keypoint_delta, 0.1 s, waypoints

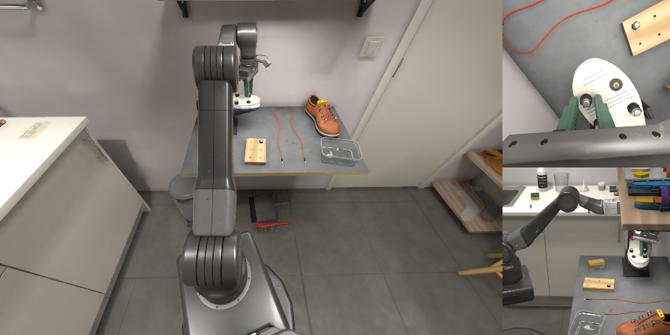R -12 438 839, 0 100 0, -41 0 -91, 25. Camera 608, 0 75 66, 100 0 0

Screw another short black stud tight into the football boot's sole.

R500500500471500501530500497
